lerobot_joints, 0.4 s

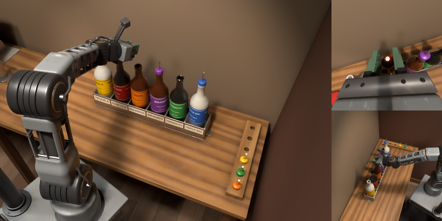R joints -29 1 118 -88 20 -80, 537 186 1171, 88 9 -46, 9 -100 0, 28. Torso joints 510. Camera -84 -461 1844, 52 40 -76, 62 -78 1
{"j1.pos": -28.7, "j2.pos": 0.9, "j3.pos": 117.8, "j4.pos": -88.3, "j5.pos": 20.5, "j6.pos": -80.4, "grip.pos": 29, "t1.pos": 510.3}

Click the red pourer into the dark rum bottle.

{"j1.pos": -36.9, "j2.pos": -0.8, "j3.pos": 122.6, "j4.pos": -91.0, "j5.pos": 21.9, "j6.pos": -76.3, "grip.pos": 17, "t1.pos": 510.3}
